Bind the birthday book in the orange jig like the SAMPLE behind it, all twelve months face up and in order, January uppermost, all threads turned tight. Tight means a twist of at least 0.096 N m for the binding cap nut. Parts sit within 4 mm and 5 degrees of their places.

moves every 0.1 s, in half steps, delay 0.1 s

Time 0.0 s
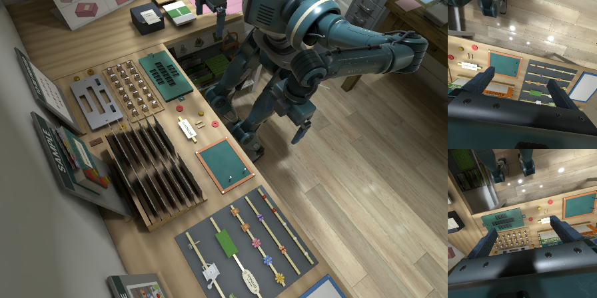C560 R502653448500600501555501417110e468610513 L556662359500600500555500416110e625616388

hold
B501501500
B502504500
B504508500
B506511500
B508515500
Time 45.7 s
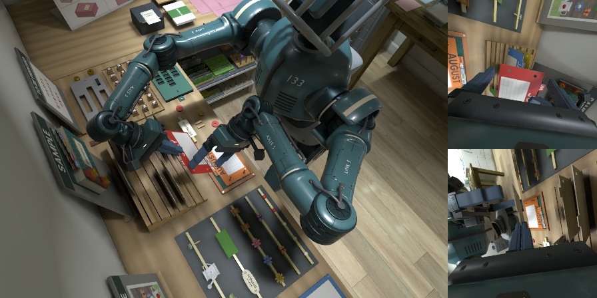C560 R487678344577563510444574464000e468650410 L504681335444574463438433460110e564632286

hold
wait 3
L491510495
L482518491
L484518491
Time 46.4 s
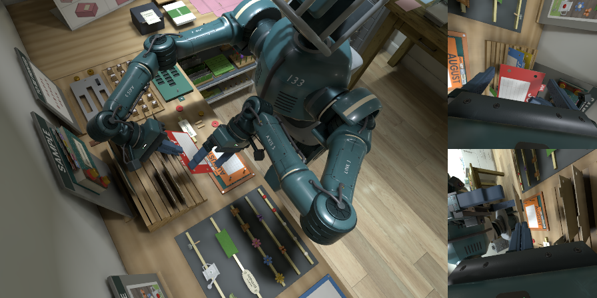C560 R487678344577563510444574463000e468650410 L503682334444574463438433460110e564633286

L491512495500500500486
L496506498
L498502499
hold
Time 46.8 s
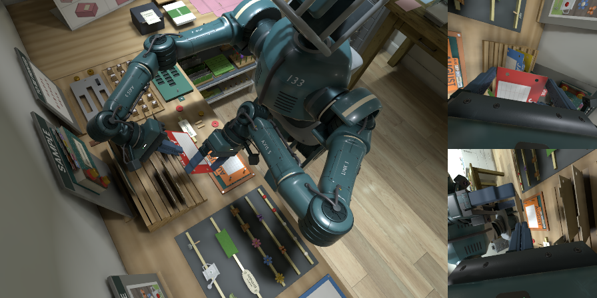C560 R487678344577563510444574463000e468650410 L501685333444574463438433460100e564635286

R502500501500500500516
hold
hold
hold
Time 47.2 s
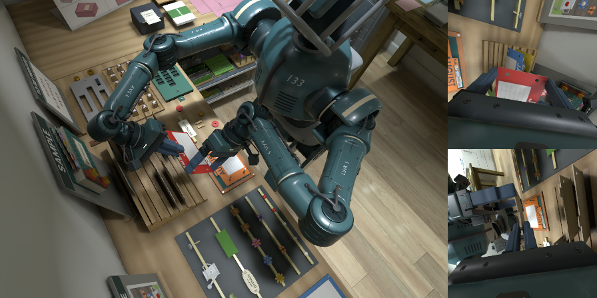C560 R487678344577563510443574463014e468650410 L501685333444574463438433460100e564635286

R496500500 L504502502
R482490504499500502500 L516516509501500498500
R467486510494500506500 L532534517504500493500
R456500535487500520500 L551558527514500478500e496520498
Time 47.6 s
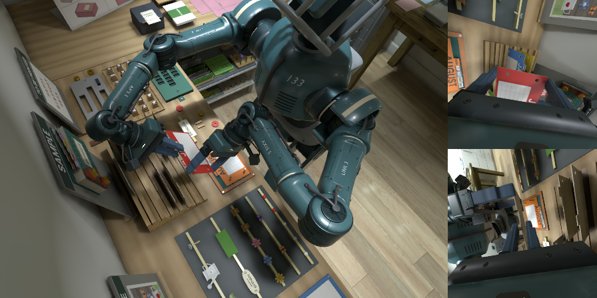C560 R485678345577564509443574463016e468649410 L502686334444574464437433460100e564635286

R447522565478500536500 L568576534524500463500
R446532580473500542500 L575582538528498456500
R445534582471500546500 L578584540530498453500
R446532580471498546500e482494635 L577580539530500453500
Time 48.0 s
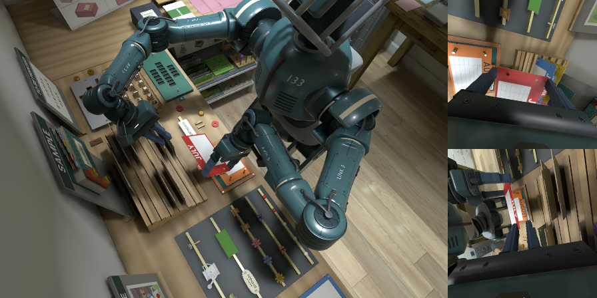C560 R475681357560580498429553454016e460647429 L516701341464590476425456451100e564642285

R446534580472498544500e493496630 L574576535530500453500
R451546574476500540500 L557556529523500465500
R457556563479500534500 L540538519515500476500
R477556538487498520500 L520520509507500488500
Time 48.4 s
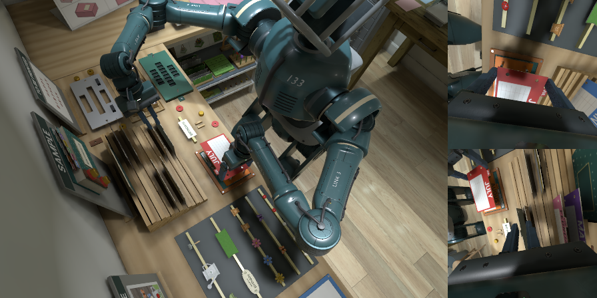C560 R463689373531593480417516446016e458648457 L531717349495600496417494445100e566653283

R494548515
R499530502
hold
R501500498
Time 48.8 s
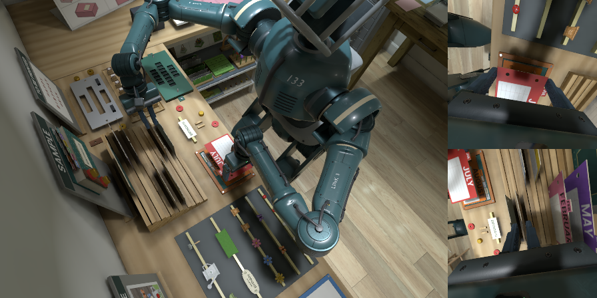C560 R460699379523594474417505444016e460652466 L534720350500600500416500445100e567655283

hold
hold
hold
R504514502 L499508502502500501500
